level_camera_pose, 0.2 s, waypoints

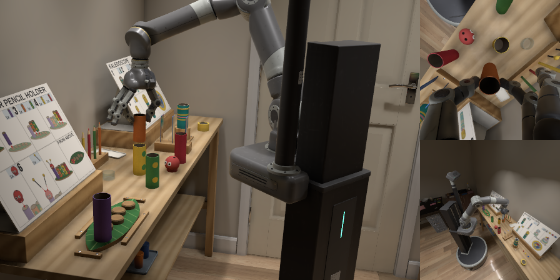R -232 428 1638, -1 100 0, -87 -1 -50, 38, tips 0 -33 175, 30 102 173, 0 29 177, -30 99 174. Base. Camera 612, 1 29 96, 100 -4 0
R442607659499600500413499450038t500500500i500500500m500500500r500500500 B500500500

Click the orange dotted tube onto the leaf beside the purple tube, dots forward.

R442598648499600500410499456023t500510497i500495502m500485496r500497501
